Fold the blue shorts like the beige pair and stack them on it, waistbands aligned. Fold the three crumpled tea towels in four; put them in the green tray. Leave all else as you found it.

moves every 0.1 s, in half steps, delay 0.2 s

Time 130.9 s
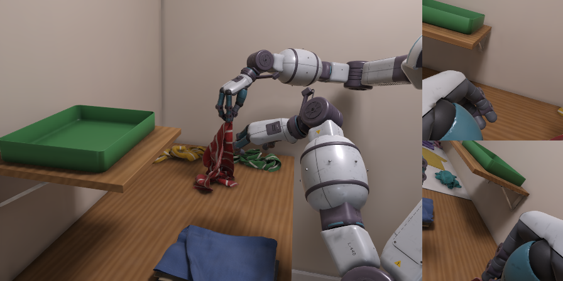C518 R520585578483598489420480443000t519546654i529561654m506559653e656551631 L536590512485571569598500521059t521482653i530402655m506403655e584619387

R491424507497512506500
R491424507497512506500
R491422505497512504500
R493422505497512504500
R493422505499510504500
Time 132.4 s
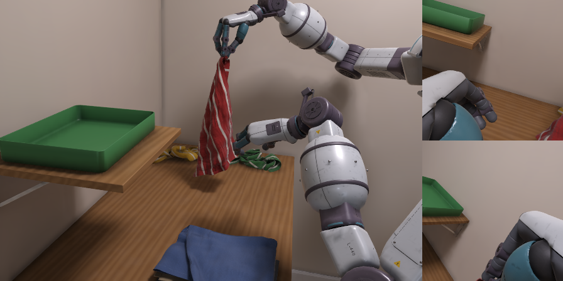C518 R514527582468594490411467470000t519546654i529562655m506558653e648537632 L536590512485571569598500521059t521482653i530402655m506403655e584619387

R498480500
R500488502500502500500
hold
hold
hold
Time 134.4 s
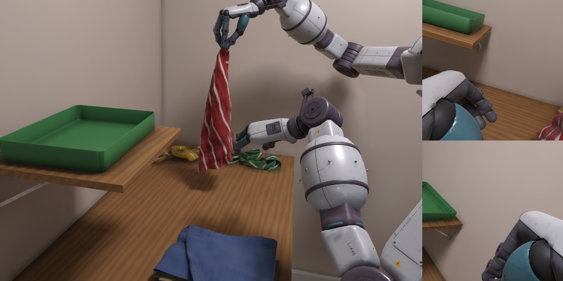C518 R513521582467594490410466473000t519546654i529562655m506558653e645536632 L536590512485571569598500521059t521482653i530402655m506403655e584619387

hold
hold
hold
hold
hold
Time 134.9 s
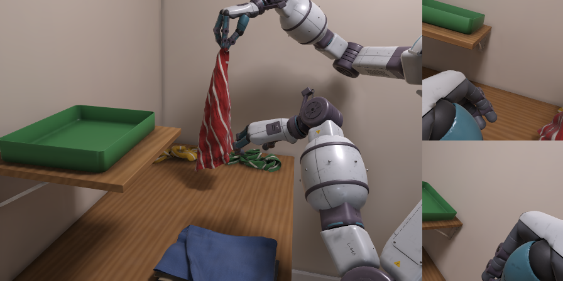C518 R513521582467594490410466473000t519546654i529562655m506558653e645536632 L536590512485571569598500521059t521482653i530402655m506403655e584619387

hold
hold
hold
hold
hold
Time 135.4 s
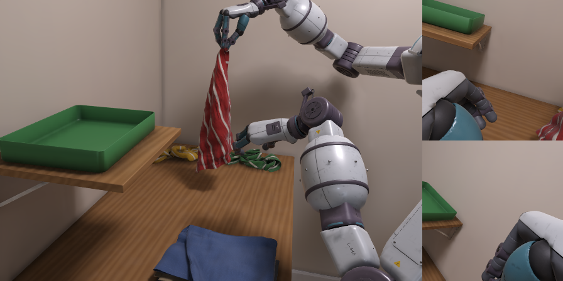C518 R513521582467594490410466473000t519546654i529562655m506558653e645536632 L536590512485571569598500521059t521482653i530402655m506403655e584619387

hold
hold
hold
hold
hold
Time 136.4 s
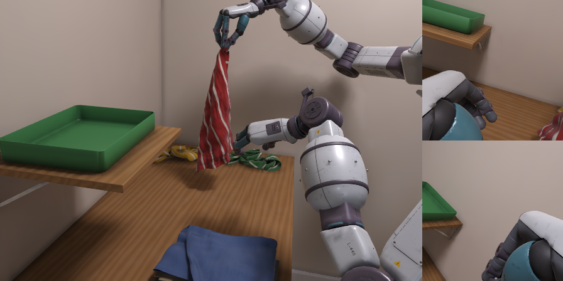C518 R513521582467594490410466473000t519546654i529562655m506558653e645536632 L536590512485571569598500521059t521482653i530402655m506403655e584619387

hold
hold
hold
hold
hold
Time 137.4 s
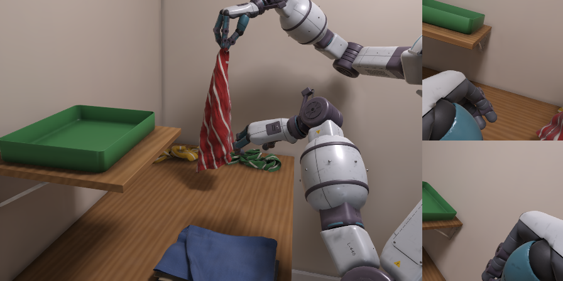C518 R513521582467594490410466473000t519546654i529562655m506558653e645536632 L536590512485571569598500521059t521482653i530402655m506403655e584619387

hold
R500500500498502500500
R500500500498506498500
R500500500500510498500 L500502502500498500500
R500500500500514498500e500490500 L500502502500496500500
R500502500499516496500 L500502502502496500500
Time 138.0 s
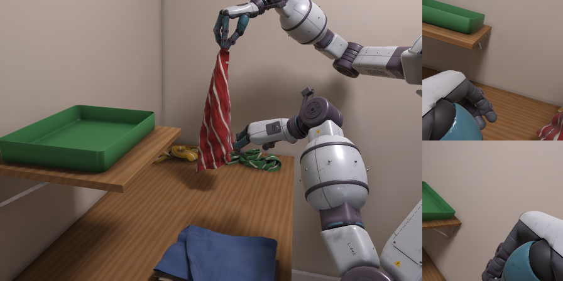C518 R513521582468594490409467476000t519546654i529562655m506558653e645536632 L536590512485571569598500521059t521482653i530402655m506403655e584619387

R500500500499518496500 L499502504502496500500
R498502498499520494500 L499506504500496500500
R498502500499524494500 L499504506500496500500
R498502500499528494500 L499504508502494500500
R498502500499530494500 L499504508502494500500
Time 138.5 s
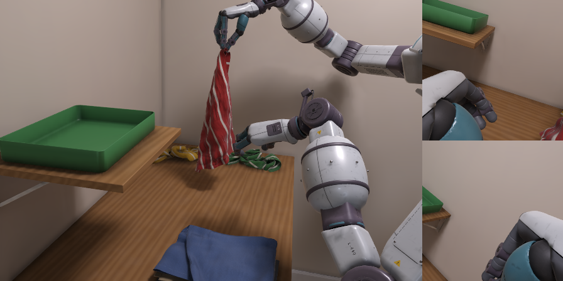C518 R513521582471595494405470491000t519546654i529562655m506559653e644534631 L535591513482570569597500525059t521482653i530402655m506403655e585620389

R500500498499530492500 L499504508502494500500e500504512
R498502500499530492500 L497504508502492500500e498502514
R498502500499532492500 L496506510502492500500e503506517
R498502500499532492500 L498504512502494500500
R500504500499532492500 L500506512500494500500
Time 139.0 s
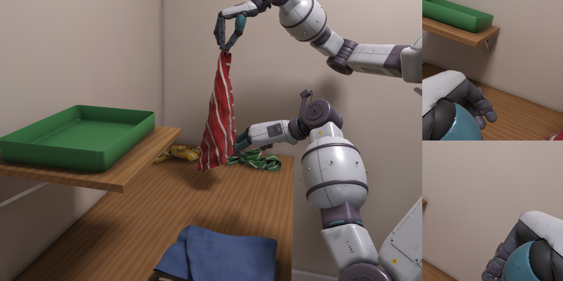C518 R513522583476597500404477518000t519546654i529562655m506559653e638533630 L535592515477569569595500531059t521482653i530402655m506403655e585621392

R498502498499530492500 L498506512500494500500
R498502500500530490500 L498506514502494500500
R498502500500532490500e460484485 L496506511502492500500
R498504500499532492500 L496506511502492500500
R498504500499530492500 L498506514502494502500
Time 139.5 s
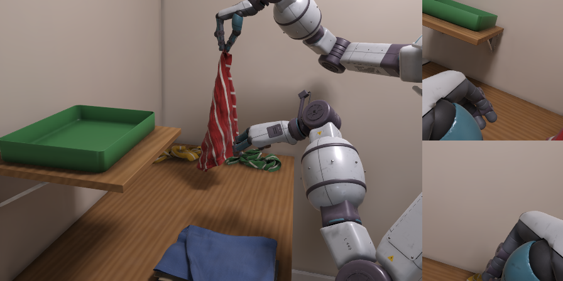C518 R513523583485599504412485545000t519547653i529562655m506559653e628531627 L534594519474568568593500536059t521482653i530402655m506403655e587623397

R500504500500530490500 L499508516502494502500
R500502500499532492500e466476484 L498506514502494500500
R498502500497532493500e477464490 L496506513502494500500
R500502500495530495500e485462493 L497506516500494500500
R502504502492530497500e487464494 L499508518500492500500
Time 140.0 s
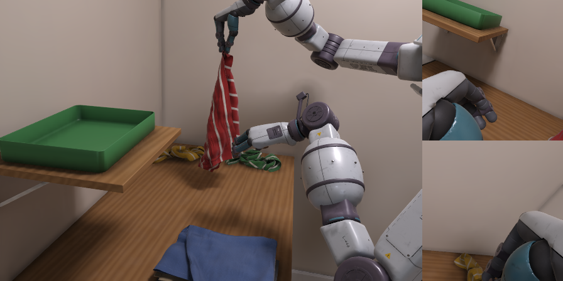C518 R513524583493600505428491569000t519547653i529562655m506559653e619527623 L533595522469567568591500542059t521482653i530402655m506403655e589625403

R501502504492532497500e489464494 L497506518
R500502502492532497500e489464492 L497508520502494500500
R500502500492530497500e491460492 L497508520502492500500
R500504500492530497500t504516495e495448493 L497508520
R502506502492532497500e503442496 L498510522500494502500
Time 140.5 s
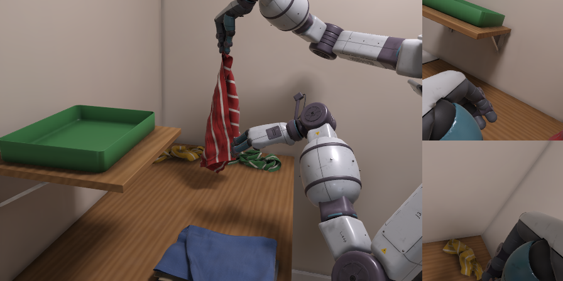C518 R514525583497600500448498585000t519547653i529562655m506559653e616517621 L532597526465566566588500547059t521482653i530402655m506403655e590626409

R502500502492532499500m500498499e501434492 L496506524502494502500
R502502502492530499500e503440492 L498508524502494500500
R502502502492530497500e500446490 L498510526500494500500
R502502502492530497500e496452487 L496510526500492500500
R502504502492530497500e498454488 L496510526500492500500
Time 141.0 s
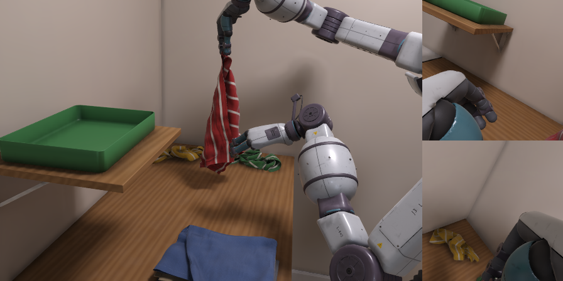C518 R514526583498600493476506597000t519547653i529562655m506559653e616503619 L531600533461565565585500552059t521482653i530402655m506403655e591627415

R502504502494530499500e498458488 L496508526502494500500
R502504500494528499500e496464487 L498510524502496500500
R502500500494526497500e496468487 L498508524502496502500
R502502500494522497500e496474489 L497508520500496502500
R500504500494518497500e495482491 L497508518500496500500
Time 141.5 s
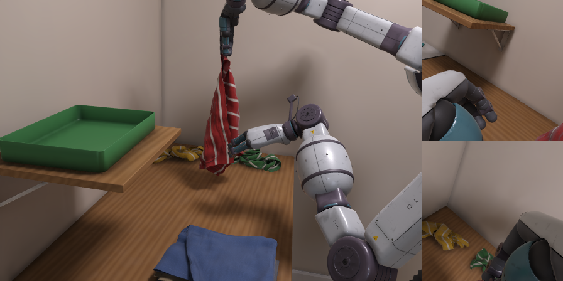C518 R515527584497599487504513599000t519547653i529561654m506559653e615491616 L530602539457565563582500557059t521482653i530402655m506403655e592627423

R500502500496516499500e497486493 L497506516500496500500
R500496502496514499500 L498500514
R502502502498510500500e499484494 L500506510500498500500
R502502500498508500500 L499504508
L499500504500498500500
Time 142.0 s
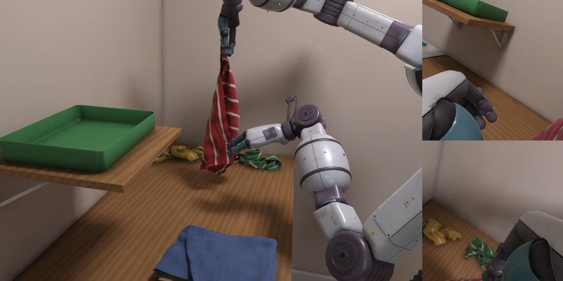C518 R515528584496599483520517597000t519547653i529561654m506559653e614486614 L529604543455565561581500559059t521482653i530402655m506403655e592626428

hold
hold
R500500500
hold
hold
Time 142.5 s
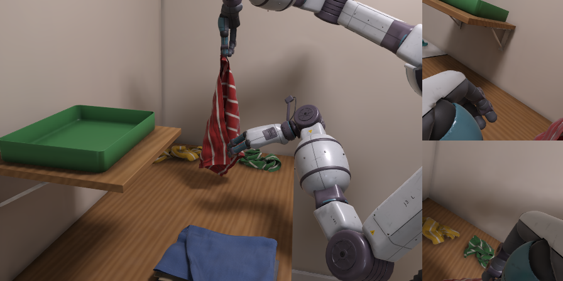C518 R515528584496598483522518596000t519547653i529561654m506559653e614485613 L529604544454565561580500560059t521482653i530402655m506403655e593626430

hold
hold
hold
hold
hold
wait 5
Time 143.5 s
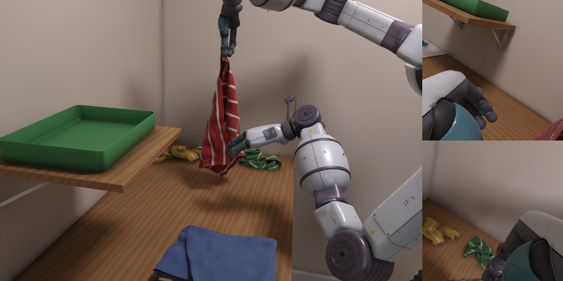C518 R515528584496598483522518596000t519547653i529561654m506559653e614485613 L529604544454564561580500560059t521482653i530402655m506403655e593626430

hold
hold
hold
hold
hold
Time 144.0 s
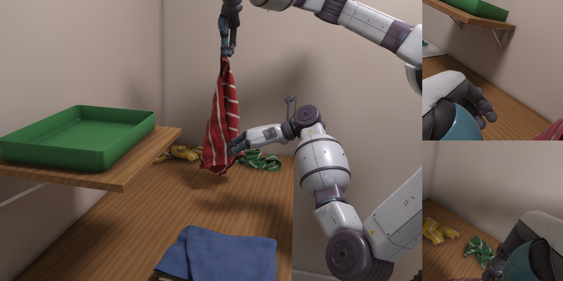C518 R515528584496598483522518596000t519547653i529561654m506559653e614485613 L529604544454564561580500560059t521482653i530402655m506403655e593626430

hold
L502502502i500501500m500501500
L505502507502498502500t500496500i500504500m500504500
L507504509501496504500t500493500i500505500m500502500e501500506
L508506512501494506500t500499500i500501500e500498510
L510508516501494508500t500499500i500502500m500501500
L511510518501492508500i500500499
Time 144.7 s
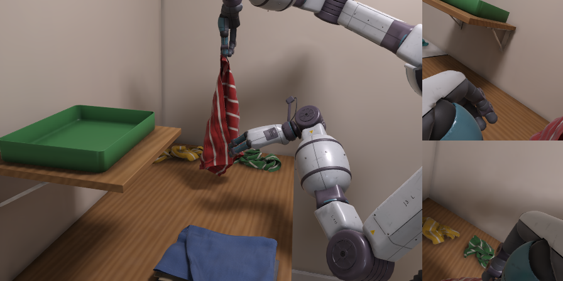C518 R515528584496598483522518596000t519547653i529561654m506559653e614485613 L530605545452563561579501561053t521478653i530406655m506405654e593626430

L511512520501492508500i500501500
L511510520500490510500i500499500
L511512520500490510500e499494520
L509514520502490511500e487490516
L505512519502492511500e483488515
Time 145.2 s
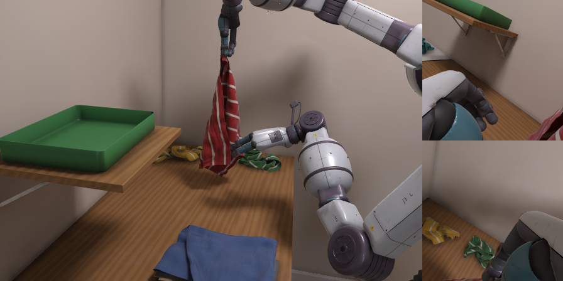C518 R515528584496598483522517596000t519547653i529561654m506559653e614485613 L532607550443559557574507567051t521478653i530407655m506406654e596627435

L503514517500492510500e485488516
L501512516500490510500e483486517
L501514516500490510500e485486520
L502516514501490508500e485486518
L498514514502490511500e485486518
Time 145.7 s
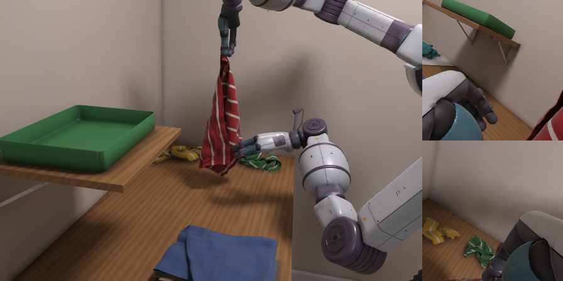C518 R515528584496598483522517596000t519547653i529561654m506559653e614485613 L533610555432552552567513573051t521478653i530406655m506406654e592624440

L496516511502492511500e485486518
L494516511501492508500e485486518
L492514511501492508500e483484517
L490514511499494506500e481482515
L482516511e472478511
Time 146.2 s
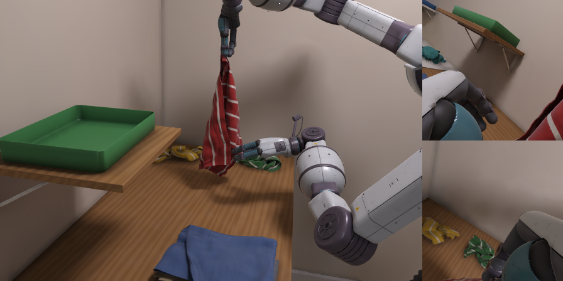C518 R515528584496598483522517596000t519547653i529561654m506559653e614485613 L532613558424545547559518579051t521478653i530406655m506406654e588620444

L473514514e466472510
L467516515e472474511
L469516517e475476514
L473514516e476476512
L477512514e480480511
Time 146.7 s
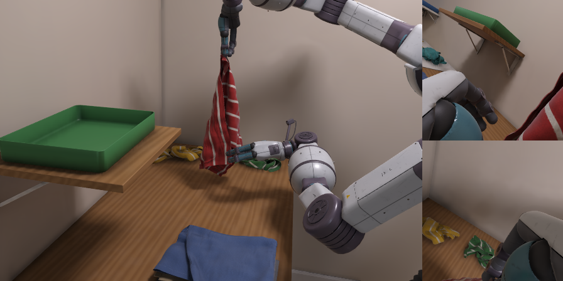C518 R515528584496598483522517596000t519547653i529561654m506559653e614485613 L527617561421542544556520580051t521478653i530406655m506406654e581614448

L482510511500500500500e488486510
L484510510
L487506506
L491502505
L496502501
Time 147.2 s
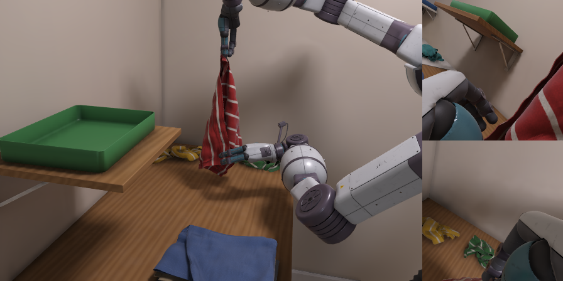C518 R515528584496598483522517596000t519547653i529561654m506559653e614485613 L521621565421542544556520580051t521478653i530406655m506406654e577610451

hold
hold
hold
hold
hold
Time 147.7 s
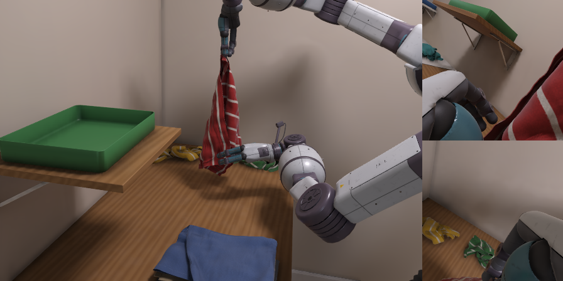C518 R515528584496598483522518596000t519547653i529561654m506559653e614485613 L519621565421542544556520580051t521478653i530406655m506406654e577609451

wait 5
Lt500498500i500503500m500503500
Lt500496500i500505500m500505500
Lt500496500i500505500m500505500
Lt500496500i500505500m500505500
Lt500497500i500505500m500505500
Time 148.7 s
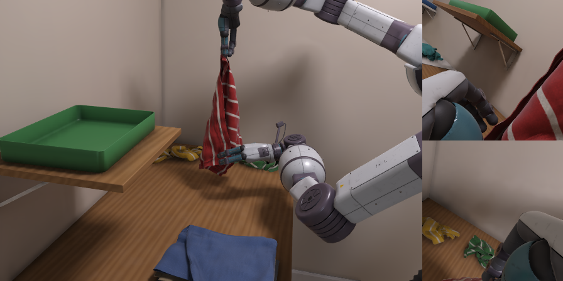C518 R515528584496598483522518596000t519547653i529561654m506559653e614485613 L519621565421542544556520580045t521475653i530410655m506410654e577610451

Lt500497500i500505500m500505500
Lt500496500i500505500m500505500
Li500505500m500505500
Lt500496500i500505500m500505500
Lt500496500i500505500m500505500
